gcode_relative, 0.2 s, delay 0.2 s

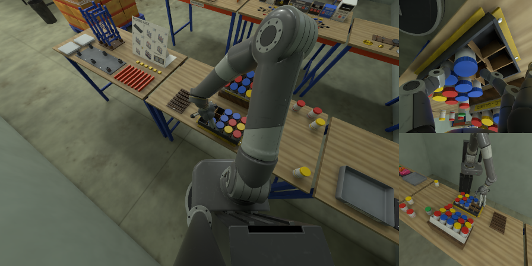R 485 72 103, 12 -32 -94, 97 24 4, 62, tips 0 -44 176, 30 123 158, 0 41 178, -30 122 159. Base. Camera 3 157 857, 45 0 -89, 0 -100 0

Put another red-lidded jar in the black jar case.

G91 G1 X0.8 Y-40.8 Z5.4 A0.5 B0.2 C5.8 S62.9
M100 (ring) 0.0 1.1 0.1
